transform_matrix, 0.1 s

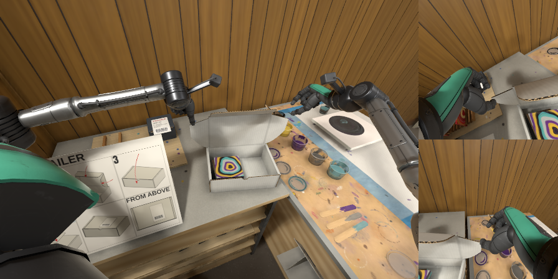R 713 52 251, 5 56 -83, 93 27 25, 19, tips 15 23 124, 15 71 126, 6 44 74, -10 40 66, -21 39 59. L 511 352 238, 22 -5 -97, -68 -72 -12, 18, tips 15 -24 124, 15 -70 125, 6 -44 74, -10 -40 66, -21 -39 60. Base. Head 29 40. Camera 93 42 603, 64 37 -67, 48 -88 -2
right matrix: -0.365 0.929 0.052 0.713 0.780 0.275 0.562 0.052 0.508 0.246 -0.825 0.251; gripper: 0.019; thumb: 0.015 0.023 0.124; index: 0.015 0.071 0.126; middle: 0.006 0.044 0.074; ring: -0.010 0.040 0.066; little: -0.021 0.039 0.059
left matrix: 0.695 -0.685 0.220 0.511 -0.693 -0.719 -0.048 0.352 0.191 -0.119 -0.974 0.238; gripper: 0.018; thumb: 0.015 -0.024 0.124; index: 0.015 -0.070 0.125; middle: 0.006 -0.044 0.074; ring: -0.010 -0.040 0.066; little: -0.021 -0.039 0.060
base: 0.000 0.000 0.000
head: 0.504 0.702

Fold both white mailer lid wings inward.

right matrix: -0.356 0.932 0.068 0.712 0.784 0.258 0.565 0.057 0.509 0.254 -0.822 0.242; thumb: 0.016 0.023 0.124; index: 0.015 0.070 0.125; ring: -0.010 0.040 0.067
left matrix: 0.710 -0.675 0.202 0.511 -0.679 -0.731 -0.058 0.351 0.187 -0.096 -0.978 0.233; thumb: 0.015 -0.023 0.124
